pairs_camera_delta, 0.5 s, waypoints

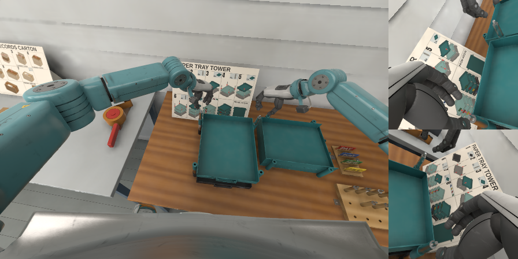R 288 -81 634, 0 56 83, -68 -61 41, 30, tips 15 24 125, 24 69 126, 7 69 126. L 33 -107 651, 1 56 83, -75 55 -37, 30, tips 15 -24 125, 24 -69 126, 6 -70 125. Base. Camera 716, 0 -56 -83

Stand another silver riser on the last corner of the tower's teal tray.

R: position x=+0 y=+0 z=+0 grip=+1 thumb thumb_x=+0 thumb_y=+0 thumb_z=+0 index index_x=+0 index_y=+1 index_z=+0 middle middle_x=+0 middle_y=+0 middle_z=+0 | L: position x=+0 y=+0 z=+0 grip=+1 thumb thumb_x=+0 thumb_y=+0 thumb_z=+0 index index_x=+0 index_y=+0 index_z=+0 middle middle_x=+0 middle_y=+0 middle_z=+0 | base forward=-9 left=-47 turn_left=-3.1
